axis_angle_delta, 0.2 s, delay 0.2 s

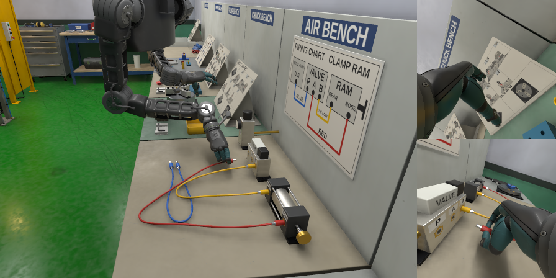R 446 -200 882, 38 -4 -92, 41 -89 21, 2, tips 19 34 106, 19 57 108, 7 45 63, -10 43 56. L 170 260 1023, 25 65 -71, -75 -34 -57, 96, tips 15 12 123, 21 -106 124, 4 -106 125, -13 -107 122. Base. Camera 710 -1111 1445, -32 84 -44, 93 36 1

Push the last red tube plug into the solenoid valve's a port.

right position: 4.0 1.9 0.2; rotation: -0.37 0.89 0.26 5.6; gripper: 0.0; thumb: 0.1 2.2 -1.4; index: 0.5 -2.3 -1.8; middle: 0.0 0.0 0.0; ring: 0.0 0.0 0.0
left position: 0.0 0.0 0.0
base: 0.0 0.0 0.0
